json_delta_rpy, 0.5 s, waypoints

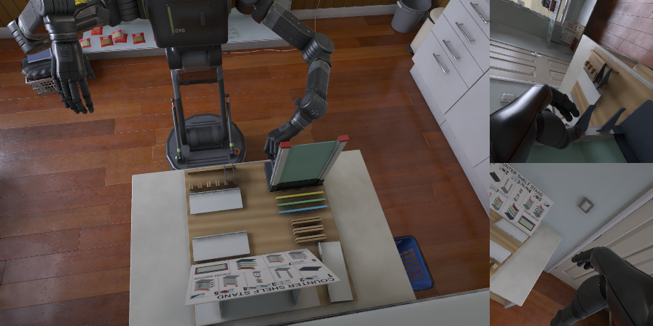R 472 -281 1317, 0 0 -100, 100 0 0, 96, tips 15 -12 123, 21 106 124, 4 106 125, -13 107 122, -28 104 102. L 563 254 1013, 49 -8 -87, 3 100 -8, 13, tips 15 -33 124, 24 -61 126, 6 -61 125, -10 -40 66, -21 -39 59. Base. Camera 1096 19 1981, -47 11 -88, 15 99 4

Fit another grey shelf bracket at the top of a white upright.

{"right": {"position": {"x": -0.2, "y": -0.4, "z": 0.0}, "rotation": {"roll": -0.1, "pitch": 0.3, "yaw": 0.0}}, "left": {"position": {"x": -18.8, "y": -17.8, "z": 30.2}, "grip": 0.13, "thumb": {"thumb_x": 0.0, "thumb_y": -0.6, "thumb_z": 0.1}, "index": {"index_x": -0.1, "index_y": 0.1, "index_z": 0.0}, "middle": {"middle_x": 0.9, "middle_y": 0.2, "middle_z": 0.0}, "ring": {"ring_x": -0.1, "ring_y": 0.1, "ring_z": -0.4}, "little": {"little_x": -0.3, "little_y": -0.2, "little_z": -0.4}}, "base": {"forward": 0.5, "left": -0.2, "turn_left": 0.0}}
